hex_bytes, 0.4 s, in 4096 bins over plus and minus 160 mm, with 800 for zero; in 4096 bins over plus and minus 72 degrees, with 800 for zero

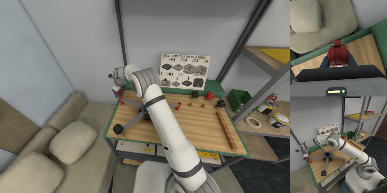R -221 605 645, -22 97 11, 44 0 90, 45. Base. Camera 737, 0 70 71, 100 0 0

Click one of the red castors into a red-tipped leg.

7B080494B800800800ACE800800800
